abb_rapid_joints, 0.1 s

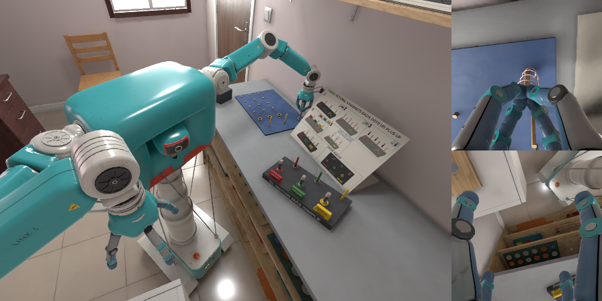R joints 82 70 -43 124 114 -109 -12, 338 -248 324, 0 0 -100, 0 100 0, 126, tips 0 -73 123, 72 0 123, 0 72 123, -72 0 123. L joints 13 106 -55 68 -57 57 -26, 249 773 86, 1 5 -100, 99 17 2, 0, tips 0 6 122, 6 0 122, 0 -5 121, -6 0 122. Torso joints 426. Base. Camera 577 -288 745, -46 55 -70, 76 65 2
T_ROB_R: MoveAbsJ [81.6,69.7,-42.7,124.1,113.6,-108.8,-12.3], vmax, fine, tool0;
T_ROB_R: g_MoveTo 126.1;
T_ROB_R: Set_thumb [0.0,-72.6,123.2];
T_ROB_R: Set_index [72.4,0.0,123.3];
T_ROB_R: Set_middle [0.0,72.4,123.3];
T_ROB_R: Set_ring [-72.4,0.0,123.3];
T_ROB_L: MoveAbsJ [13.4,106.1,-54.6,68.4,-56.8,57.3,-26.2], vmax, fine, tool0;
T_ROB_L: g_MoveTo 0.0;
T_ROB_L: Set_thumb [0.0,6.0,122.0];
T_ROB_L: Set_index [5.7,0.0,121.8];
T_ROB_L: Set_middle [0.0,-5.1,121.2];
T_ROB_L: Set_ring [-5.7,0.0,121.7];
Set_torso [426.2];
Set_base [0.0,0.0,0.0];

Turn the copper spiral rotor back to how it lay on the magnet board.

T_ROB_R: MoveAbsJ [81.6,69.8,-42.7,124.1,113.6,-108.8,-12.3], vmax, fine, tool0;
T_ROB_R: Set_index [72.3,0.0,123.3];
T_ROB_R: Set_ring [-72.3,0.0,123.3];
T_ROB_L: MoveAbsJ [13.4,106.1,-54.6,68.4,-56.7,57.2,-26.1], vmax, fine, tool0;
T_ROB_L: g_MoveTo 0.5;
T_ROB_L: Set_thumb [0.0,-0.2,118.5];
T_ROB_L: Set_index [-4.7,0.0,115.7];
T_ROB_L: Set_middle [0.0,3.0,116.7];
T_ROB_L: Set_ring [3.5,0.0,116.5];
